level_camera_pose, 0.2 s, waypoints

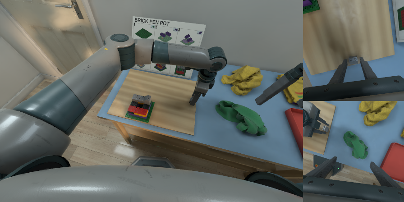R 437 333 214, 0 100 0, 100 0 -7, 128. L 231 537 363, 0 100 0, 37 0 93, 48. Camera 569, 0 84 55, 100 0 0
R609583304500600500600500493128 L558634341500600500537500593048

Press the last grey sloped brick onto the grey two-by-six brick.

L558636341500600500537500593008
